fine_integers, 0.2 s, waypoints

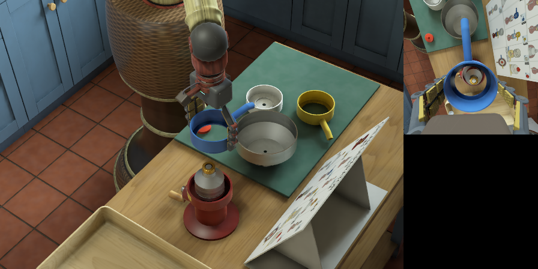R 620 -404 296, -1 2 -100, 100 -4 -1, 110. Camera 1427 -1200 1444, -51 48 -71, 71 70 -4
62030,-40425,29565,-22583,-21592,-117,11047

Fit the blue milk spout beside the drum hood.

62835,-42985,25819,-21081,-23180,-25,10588
